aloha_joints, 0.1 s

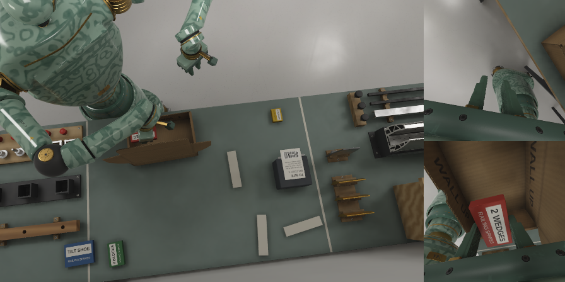R joints 105 7 -100 90 140 -115 67, 432 -14 114, -16 -22 -96, 81 -59 0, 49. L joints 87 70 -72 130 129 -119 100, 391 297 142, 1 0 -100, 2 -100 0, 26. Torso joints 263. Base. Camera 823 -43 1160, -18 17 -97, 71 70 0
[1.517, 1.227, -1.262, 2.273, 2.255, -2.076, 1.752, 0.23, 1.837, 0.114, -1.746, 1.574, 2.446, -2.011, 1.165, 0.45, 0.263, 0.000, 0.000, 0.000]

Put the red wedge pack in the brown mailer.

[1.516, 1.228, -1.261, 2.273, 2.255, -2.075, 1.750, 0.23, 1.728, 0.107, -1.765, 1.531, 2.304, -1.955, 1.114, 0.43, 0.263, 0.000, 0.000, 0.001]
